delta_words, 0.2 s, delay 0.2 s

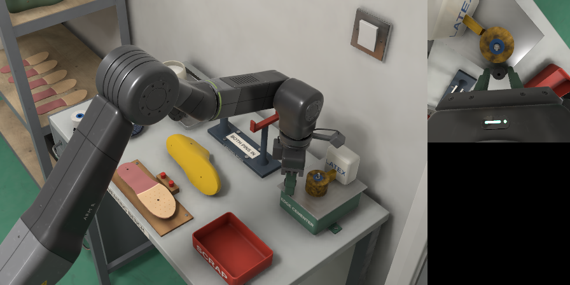R 165 869 857, 0 100 0, -15 0 -99, 40. Base. Camera 953, -1 66 75, 100 1 0

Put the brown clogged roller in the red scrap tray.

R right 2 up 26 near 2 tipnear 1 ccw 2 tipright 3 open 3
